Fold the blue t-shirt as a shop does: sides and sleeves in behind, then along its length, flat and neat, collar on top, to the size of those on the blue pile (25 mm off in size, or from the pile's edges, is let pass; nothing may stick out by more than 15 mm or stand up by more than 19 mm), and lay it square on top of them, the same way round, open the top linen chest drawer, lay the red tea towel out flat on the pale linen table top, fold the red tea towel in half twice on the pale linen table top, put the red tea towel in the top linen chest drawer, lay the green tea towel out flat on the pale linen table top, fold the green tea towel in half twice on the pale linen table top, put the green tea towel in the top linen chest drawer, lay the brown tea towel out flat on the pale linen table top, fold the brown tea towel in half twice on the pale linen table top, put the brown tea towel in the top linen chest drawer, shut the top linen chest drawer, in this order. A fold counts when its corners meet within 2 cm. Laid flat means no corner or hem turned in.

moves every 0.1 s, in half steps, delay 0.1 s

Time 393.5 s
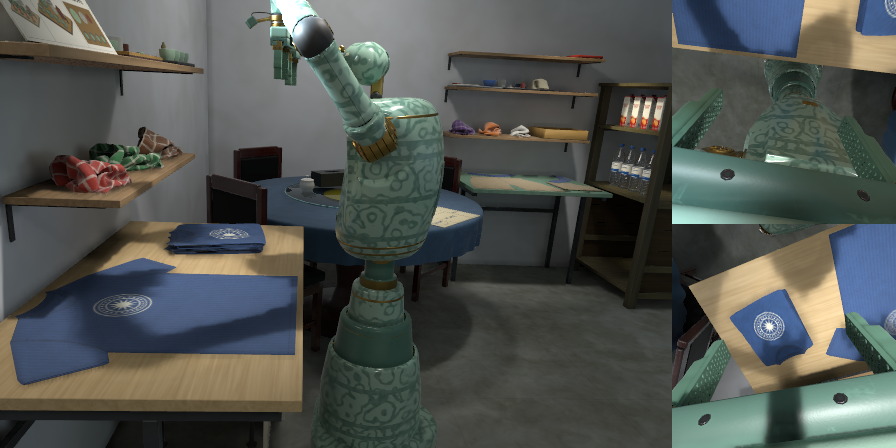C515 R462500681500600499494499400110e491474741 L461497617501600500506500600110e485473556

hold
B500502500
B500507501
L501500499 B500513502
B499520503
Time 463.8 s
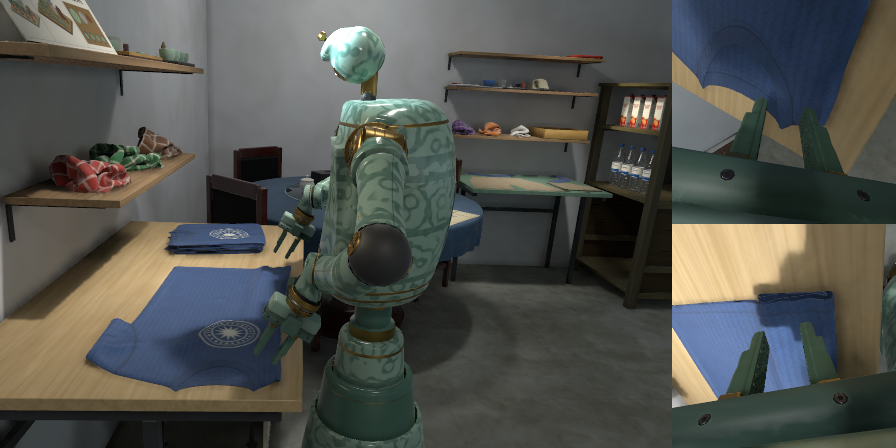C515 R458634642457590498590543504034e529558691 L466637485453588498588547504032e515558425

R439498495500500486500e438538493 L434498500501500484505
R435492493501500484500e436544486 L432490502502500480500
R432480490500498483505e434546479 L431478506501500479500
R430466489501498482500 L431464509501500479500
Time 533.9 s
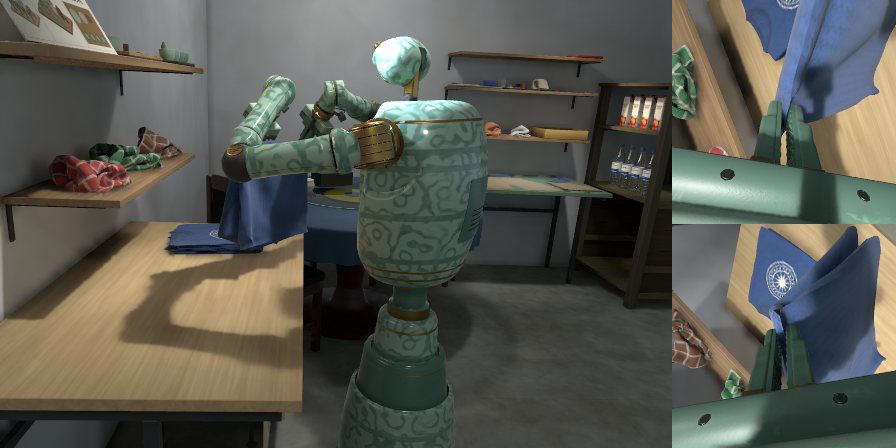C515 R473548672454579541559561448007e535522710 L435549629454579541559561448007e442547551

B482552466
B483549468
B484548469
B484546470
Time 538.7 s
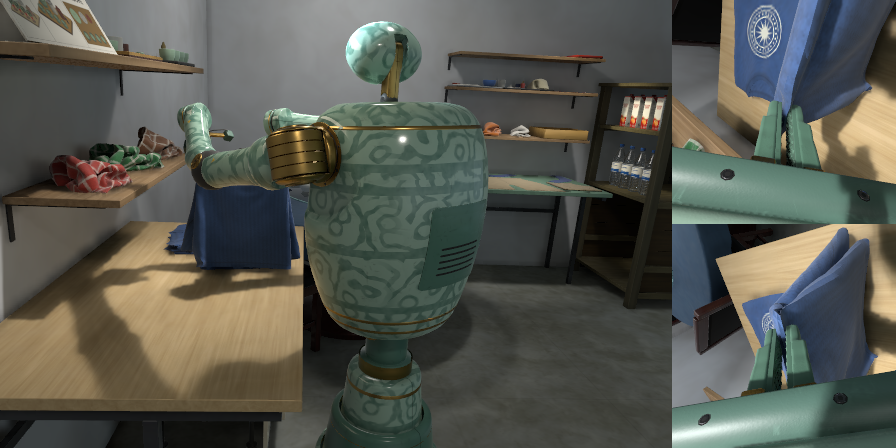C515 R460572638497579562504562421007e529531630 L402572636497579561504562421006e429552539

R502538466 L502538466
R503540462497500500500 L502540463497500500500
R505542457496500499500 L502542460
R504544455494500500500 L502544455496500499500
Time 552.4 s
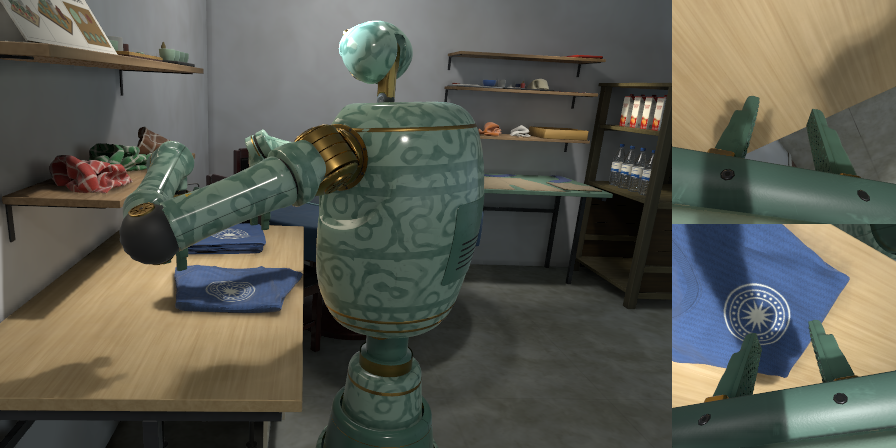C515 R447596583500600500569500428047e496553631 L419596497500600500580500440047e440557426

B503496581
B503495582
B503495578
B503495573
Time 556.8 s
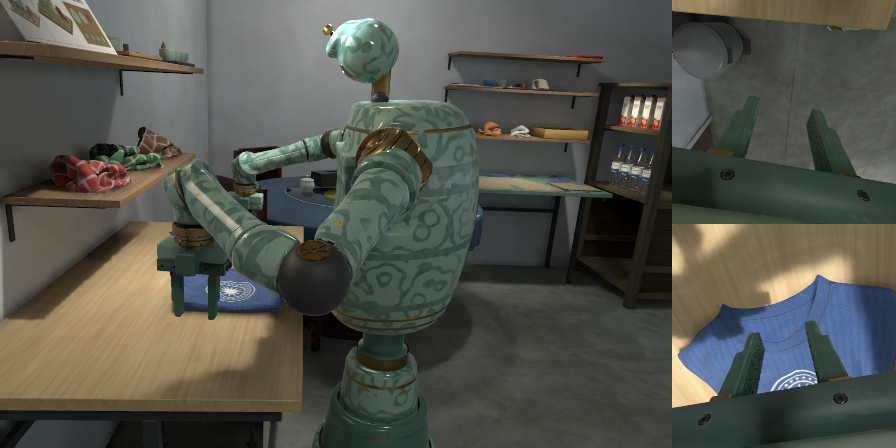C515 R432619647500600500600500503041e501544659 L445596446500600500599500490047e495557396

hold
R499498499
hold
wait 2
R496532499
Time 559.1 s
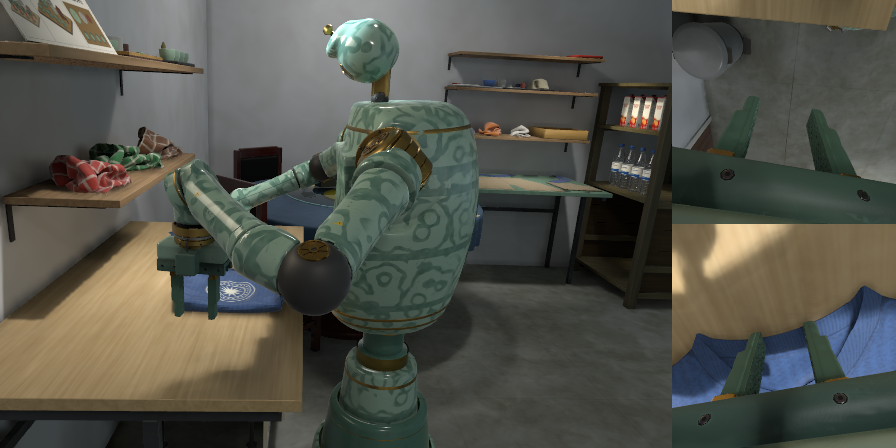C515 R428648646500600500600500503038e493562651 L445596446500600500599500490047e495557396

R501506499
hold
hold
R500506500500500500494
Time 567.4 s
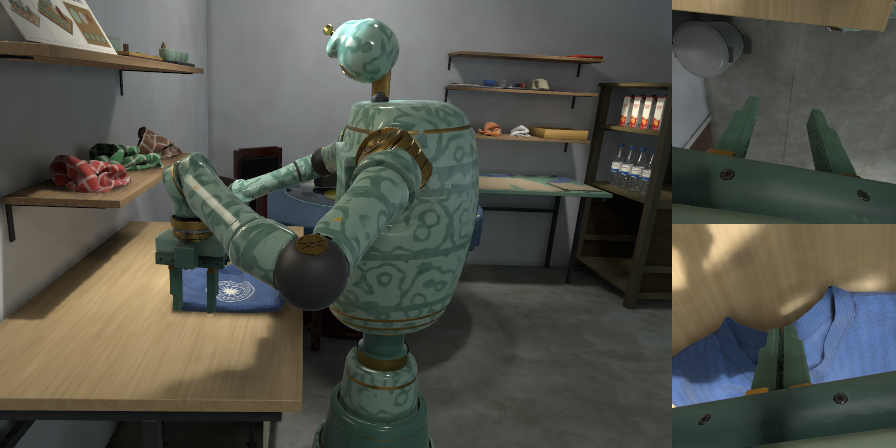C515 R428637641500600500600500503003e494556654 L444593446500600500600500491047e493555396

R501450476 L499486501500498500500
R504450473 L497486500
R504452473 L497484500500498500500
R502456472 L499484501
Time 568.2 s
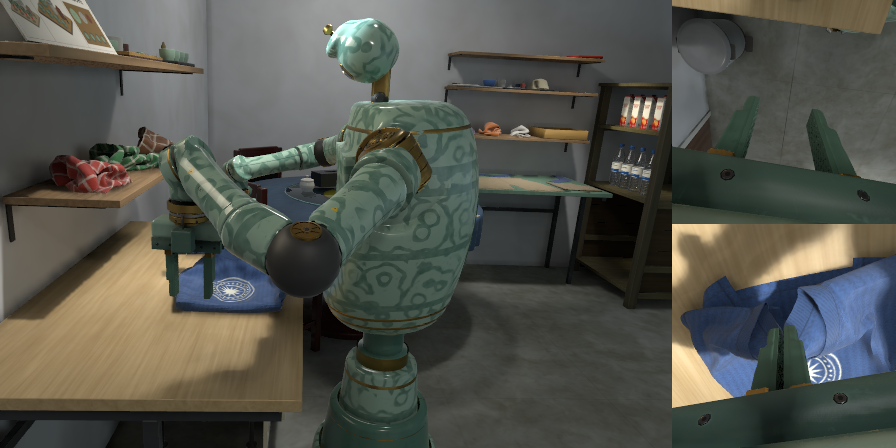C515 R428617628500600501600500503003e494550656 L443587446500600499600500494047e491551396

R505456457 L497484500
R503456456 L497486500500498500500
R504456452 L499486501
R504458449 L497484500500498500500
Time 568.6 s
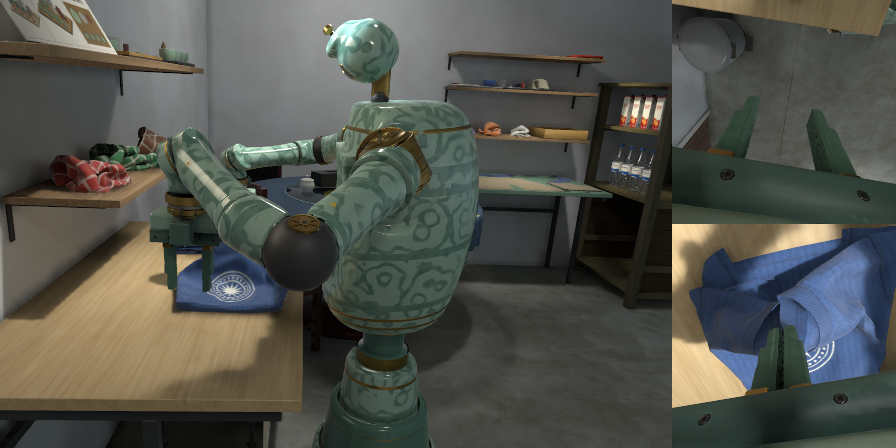C515 R429608619500600501600500503003e491549655 L442584446500600499600500496047e490548396

R504460449 L497484500
R504462449 L497486500500498500500
R504462449 L499484501500498500500
R504464446 L500484500500498500500
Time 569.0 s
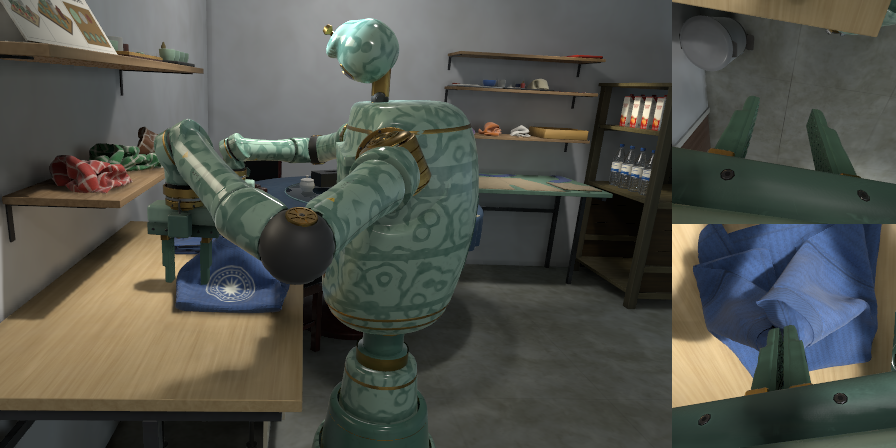C515 R430599608500600501600500503003e486549653 L442580446500600499600500497047e489546396

R504466446 L499484499500498500500
R504468446499500499500 L497486500500496500500
R504470449496498499500 L497486500
R503472448494500500500 L499484501
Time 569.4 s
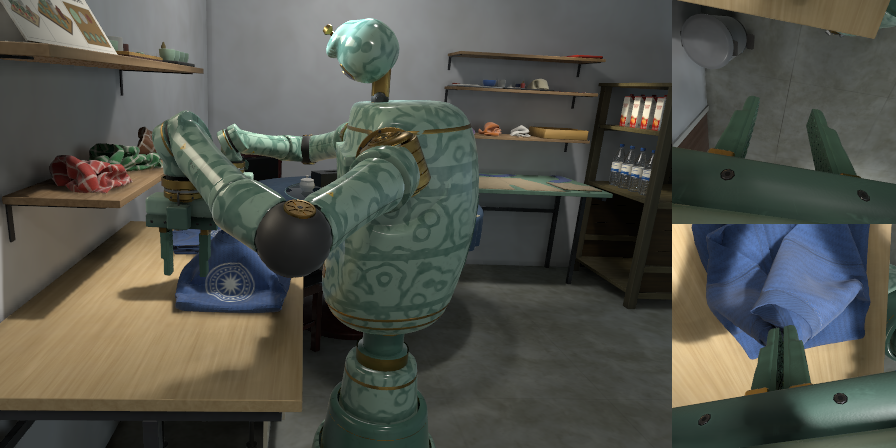C515 R430593597500600500600500503003e479548649 L441577446500600499600500499047e488544396

R506474445493500499500 L499484501501498499500
R504474443493500499500 L497484500
R503474445493500499500 L497484500500498500500
R503476442493500499500 L497486500
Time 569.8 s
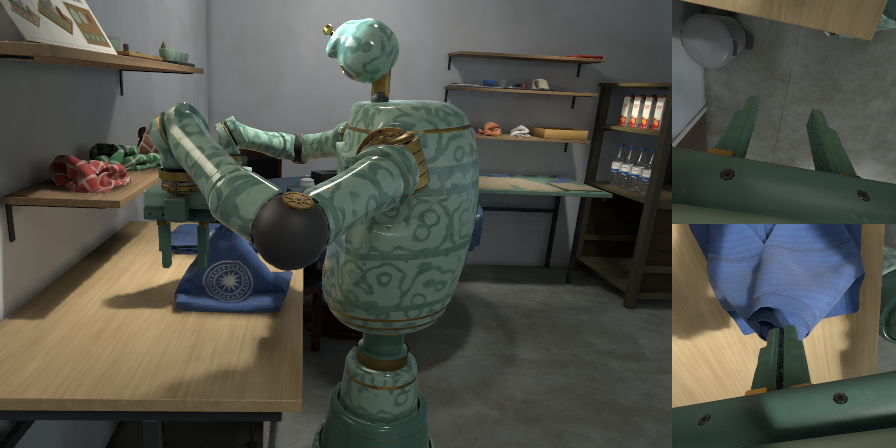C515 R431587585500600495600500503003e472547645 L440574446500600500600500500047e487542396

R504476440493500499500 L499486499500498500500
R504478440494500500500e465504470 L499484499501498501500
R505480439492500500500 L497484500501498501500e500480497
R504482440 L499484501500498500500e500476497
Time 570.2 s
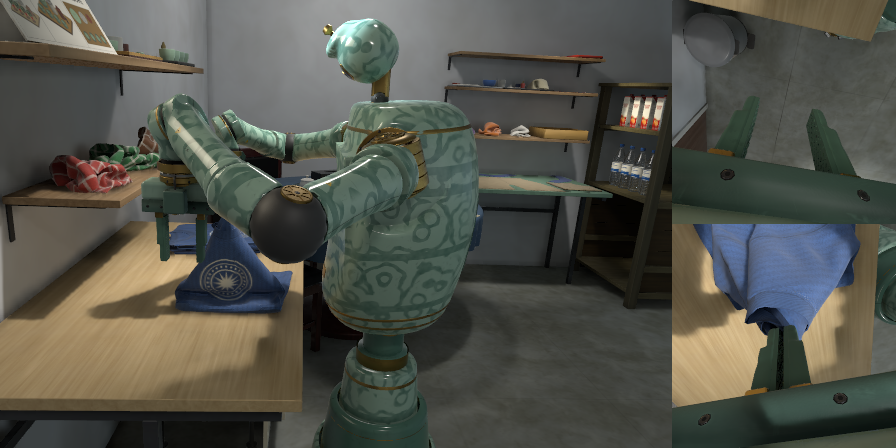C515 R432583572500600490600500503003e465547639 L440571446500600500600500502047e486539396

R503482439493500499500 L499484501e499480499
R503484442493498499500 L497486500500498500500e497484500
R503490462 L499492499500498500500
hold
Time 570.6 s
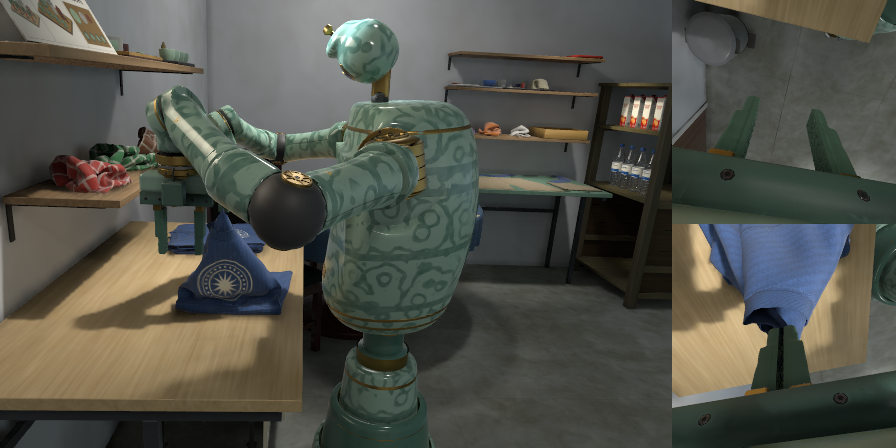C515 R432580561501599487600499504003e459546632 L439569446500600500600500503047e486535396

R503498500499500501500
hold
hold
hold
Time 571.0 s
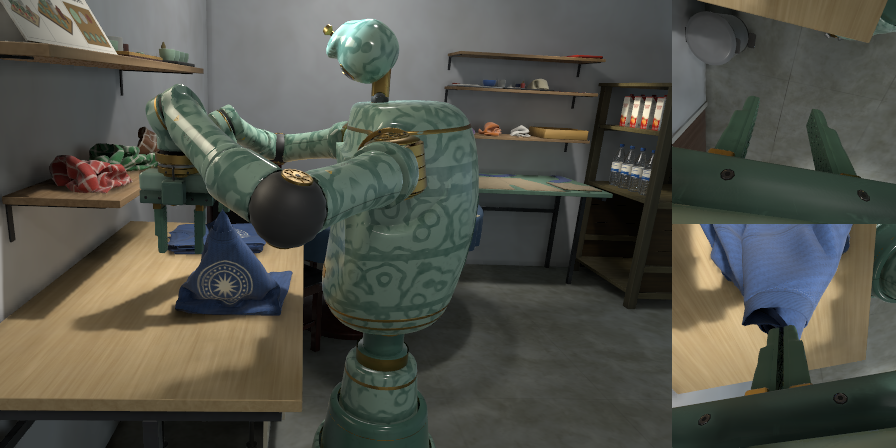C515 R432580561500599486600500504003e459547632 L439569446500600500600500503047e486535396

hold
L501498501
R501500501
hold
hold
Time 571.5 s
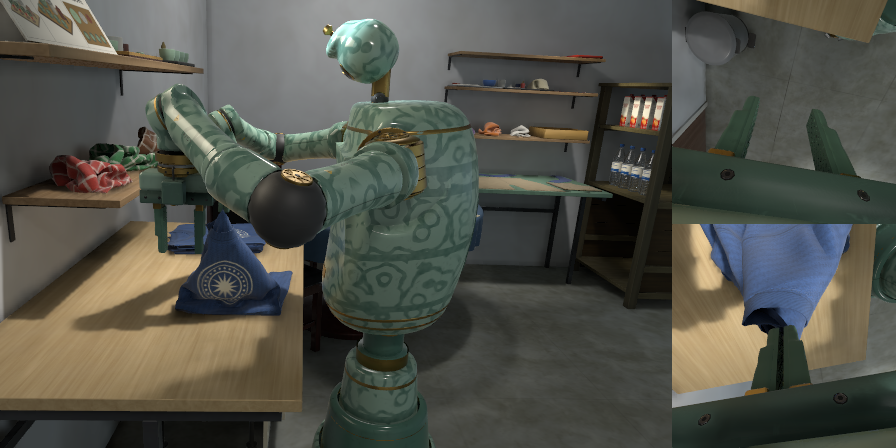C515 R432580561500599486600500504003e459547632 L439568446500600500600500503047e486535396

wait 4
R502510477497500500500
R502520455
R503526445497500500500
R503526445494500500500
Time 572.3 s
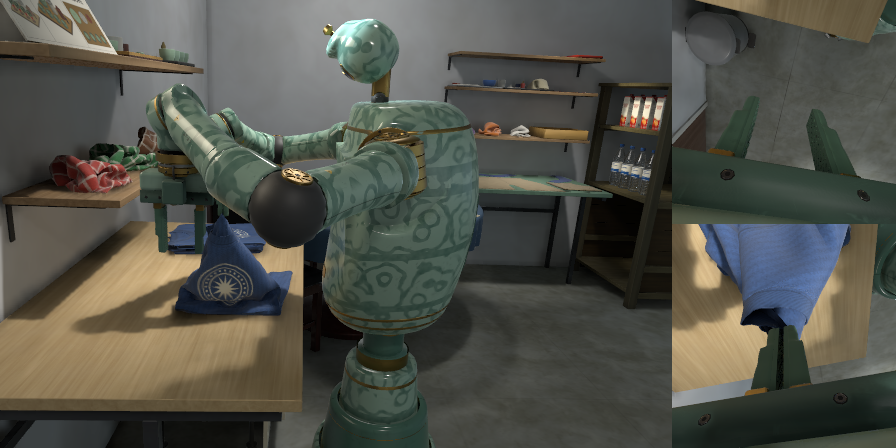C515 R432583555501599485600500504003e456550627 L439568446500600500600500503047e486535396

R503526448
R503528450494500500500
R503528450
R503528448494500500500
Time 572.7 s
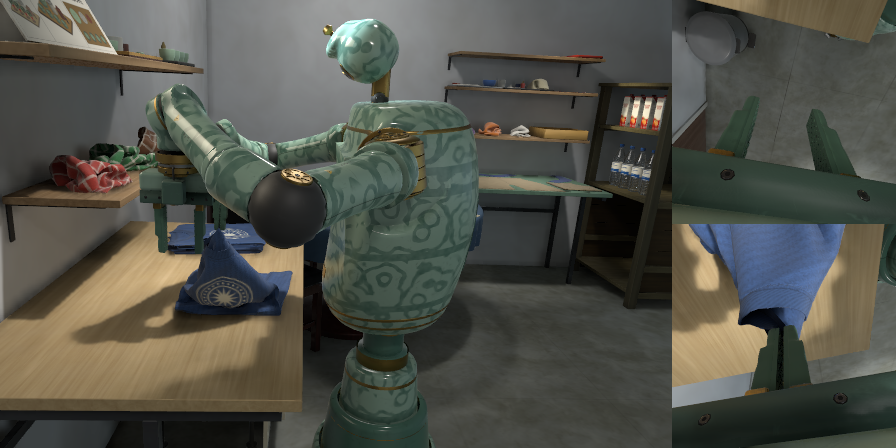C515 R433589544501598482600500504003e453555619 L439568446500600500600500503047e486535396

R503528448e495536459
R503528450494500500500
R503530453
R503532453496500502500
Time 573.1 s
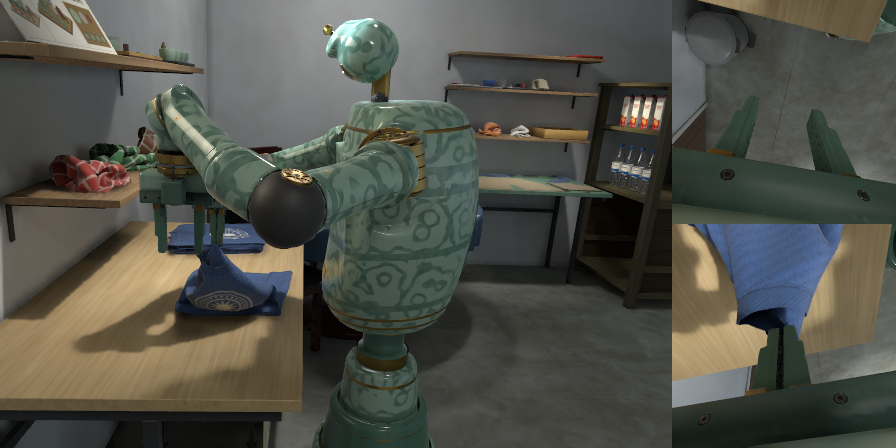C515 R433595533501598479600499504003e452562610 L439568446500600500600500503047e486535396

R502532452494500500500
R502530455494500500500
R503532456494502500500
R503534456494502503500
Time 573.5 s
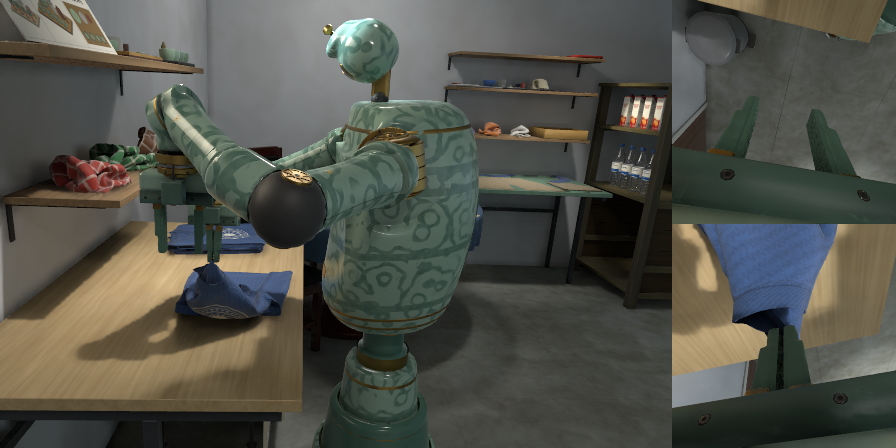C515 R433603523502597476600499504003e453568603 L439568446500600500600500503047e486535396

R503536456494500503500
R502538458494500500500e515538464
R500540459494500500500
R502540458494500500500
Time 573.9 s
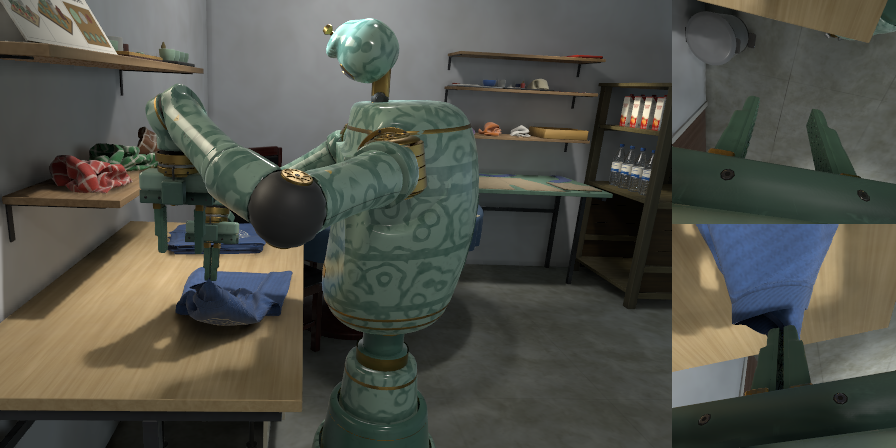C515 R434611514501596473600499503003e455575595 L439568446500600500600500503047e486535396

R502540458494500500500
R502540458494500500500
R502540460493500502500
R500540462
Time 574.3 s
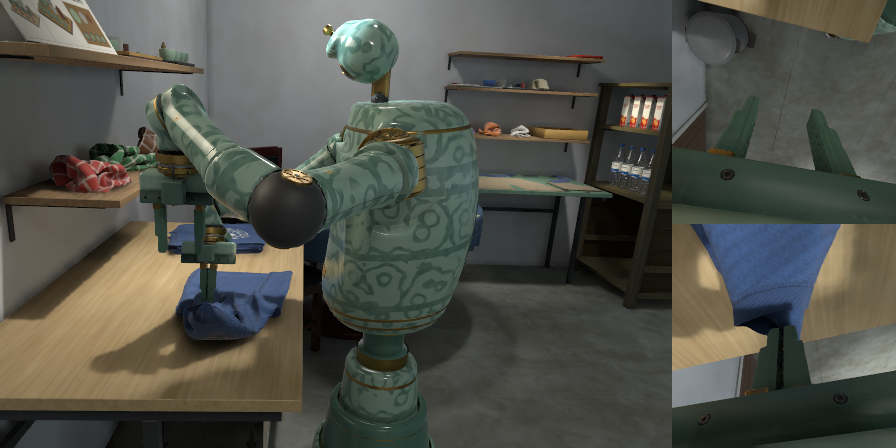C515 R434620505502595469600499504003e458581588 L439568446500600500600500503047e486535396

R500540462496500502500
R502540460494500500500
R502538460493502502500
R502538460493502502500
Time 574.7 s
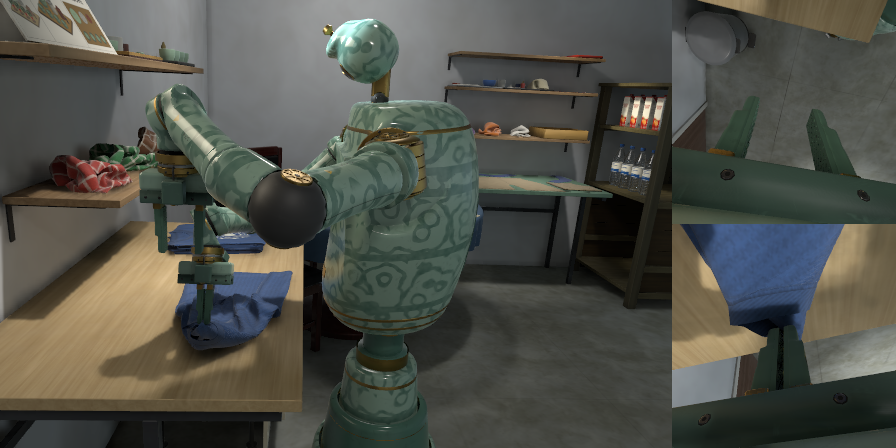C515 R434629497502594466600499504003e462584581 L439568446500600500600500503047e486535396

R502534460
R500532462494500500500
R500530462
R502528463496500502500
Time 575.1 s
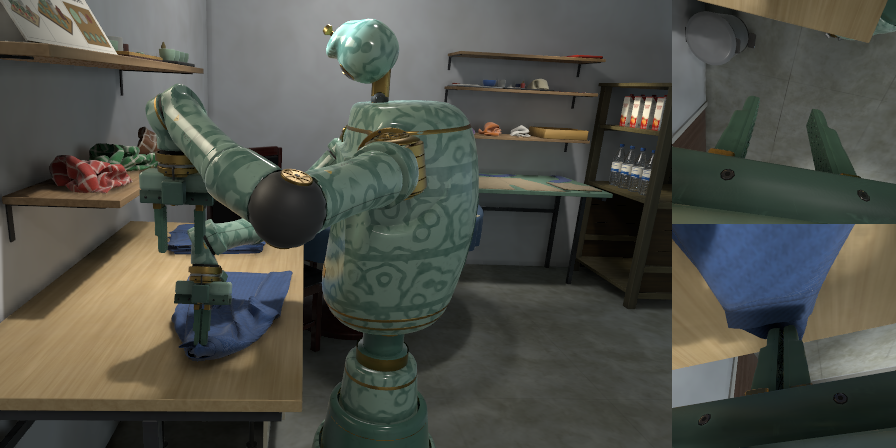C515 R435636488502593463600499503003e464586573 L439568446500600500600500503047e486535396

R502526463496500502500
R502526463
R502524463496500502500
R502520466496500502500
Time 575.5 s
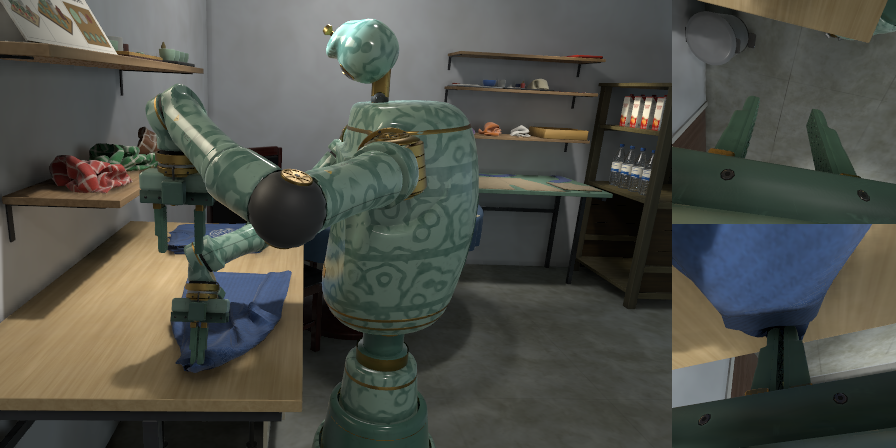C515 R435642480502592461600500504003e467586565 L439568446500600500600500503047e486535396

R501512479
hold
hold
hold
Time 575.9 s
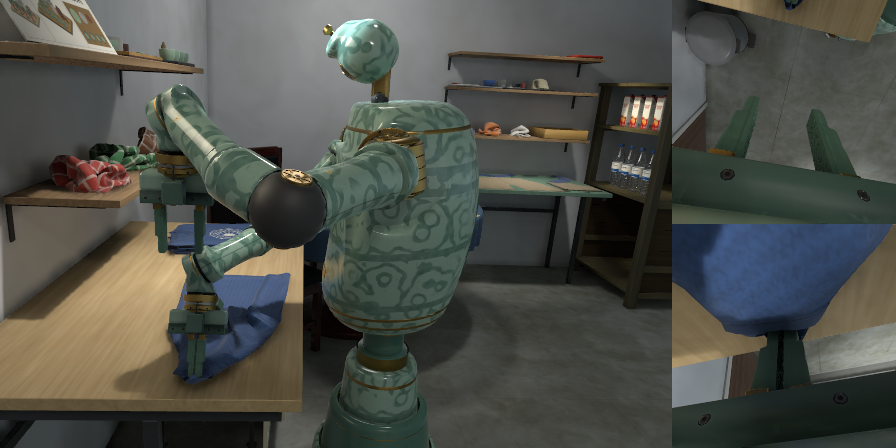C515 R435645476501592460600500504003e467586563 L439568446500600500600500503047e486535396

hold
R501500499500500500510
hold
hold
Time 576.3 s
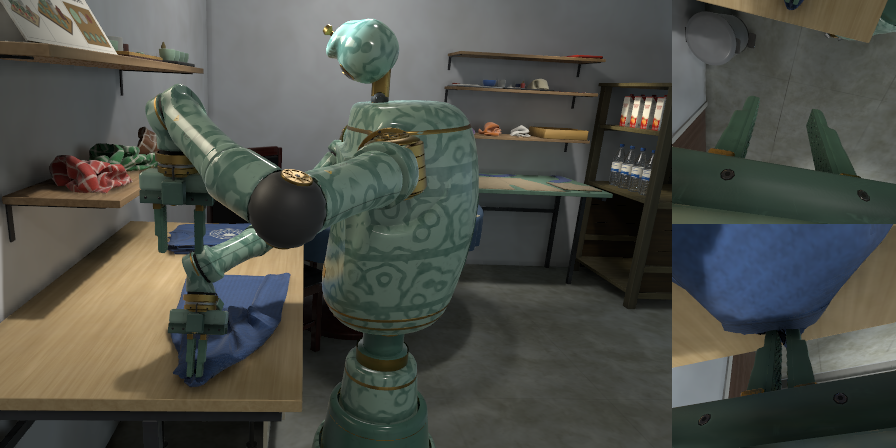C515 R435645476501592460600500504013e467586562 L439568446500600500600500503047e486535396

hold
R501498501500500500514
hold
R500500500500500500513
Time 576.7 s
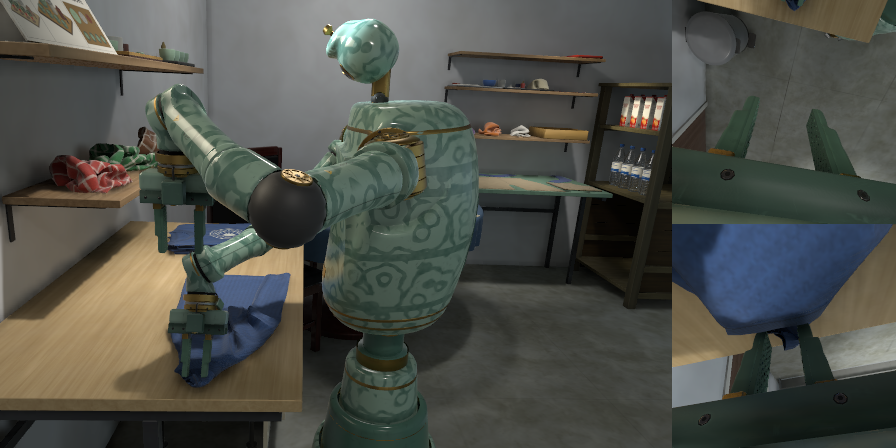C515 R435645476501592460600500504027e467586563 L439568446500600500600500503047e486535396

R500500500
R500496500
R500484497
R501470493
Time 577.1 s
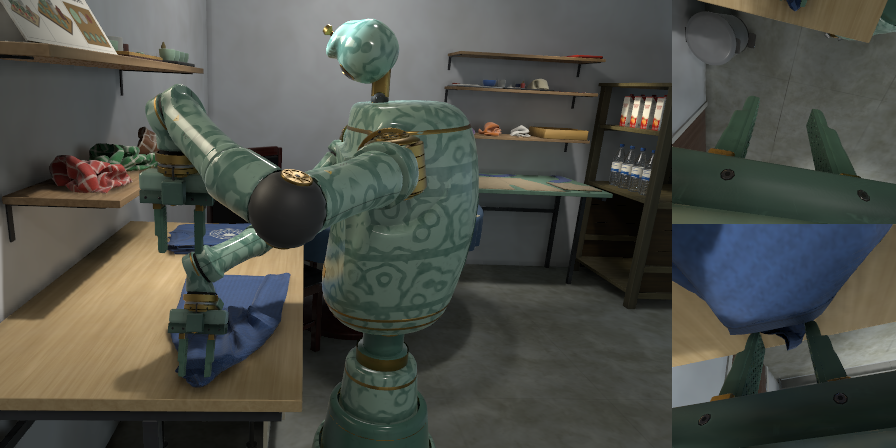C515 R435643476501592460600500504040e467586562 L439568446500600500600500503047e486535396

R501452490
R503440491
R503436503504500498500
R502440518510500498500
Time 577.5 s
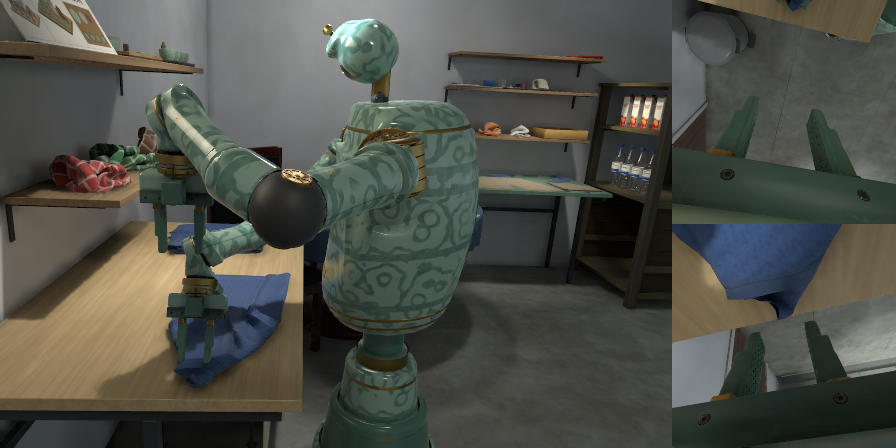C515 R435632475501592461600500504040e464583563 L439568446500600500600500503047e486535396

R498438537513500501500
R500438552514500500500
R500436566514500500500
R501436578516500498500
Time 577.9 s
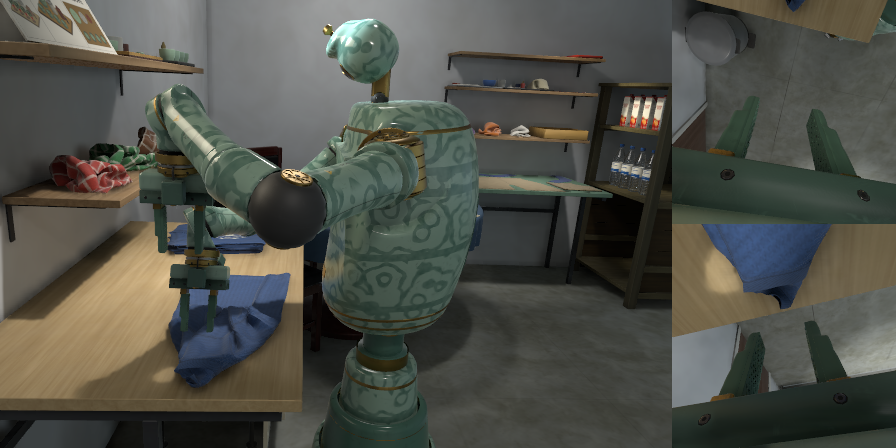C515 R435619485500595469600501503040e459579569 L439568446500600500600500503047e486535396

R501438583516500498500
R501438586516500498500
R501440589514498500500
R501440592514498500500e471452566
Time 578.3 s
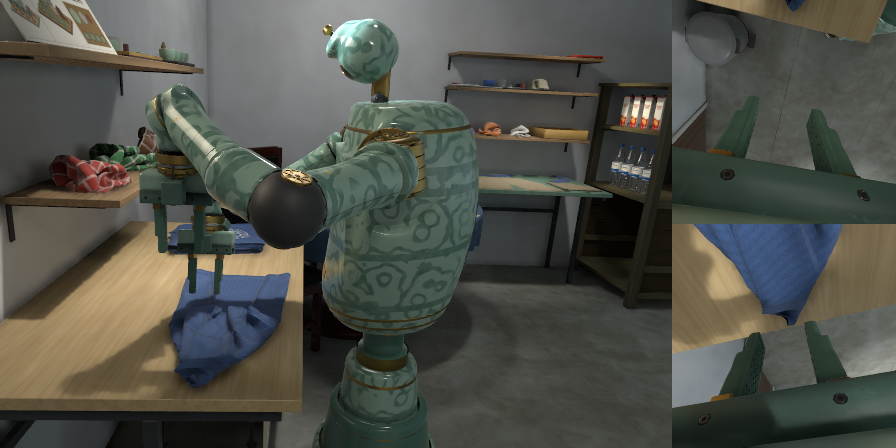C515 R435605502500598478600501503040e451571582 L439568446500600500600500503047e486535396

R502440593513500498500e475448567
R502442593513500498500e479442571
R503444596513500498500e484438575
R503446599513500498500e492438578 L502498504
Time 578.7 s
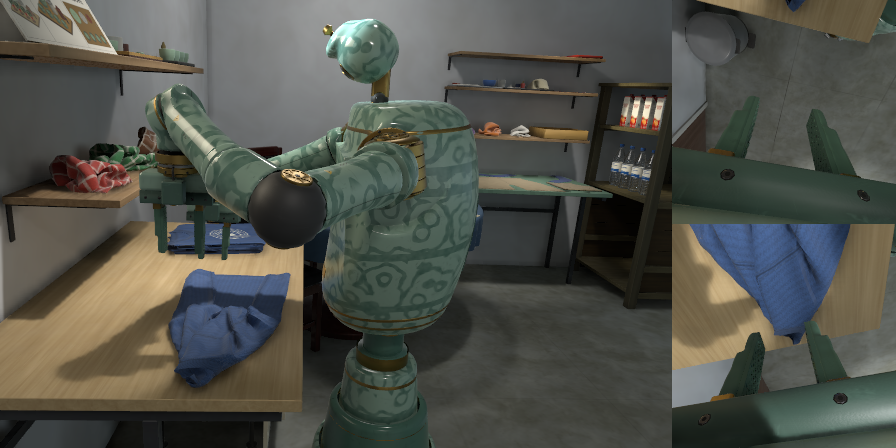C515 R435593522499599486600501503040e447560598 L439568446500600500600500503047e486535396

R503448602513500498500e499440579 L500498508
R504450600513500498500 L500498511
R504454603511500497500 L500496514
R501458603510500498500 L500494517
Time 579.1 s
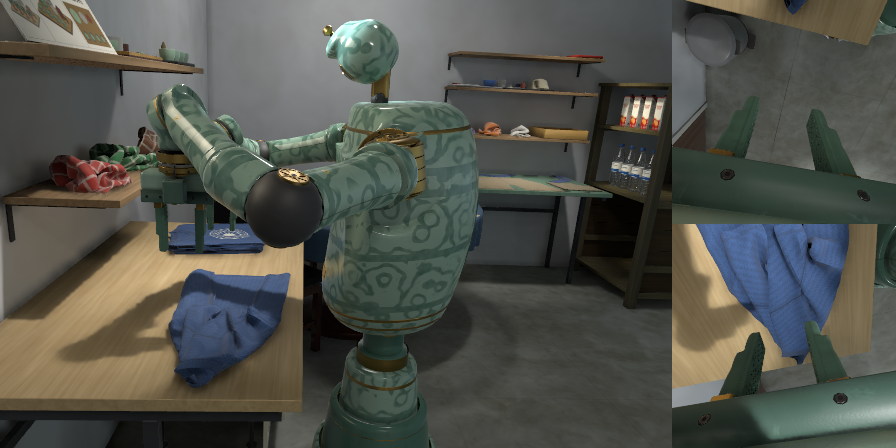C515 R435582543500600494600501503040e449547615 L439568448500600500600500503047e484535397

R500464608511500500500e533460578 L501494523
R499466609511500500503 L501494528
R499470606 L501494534
R497474608 L501492537
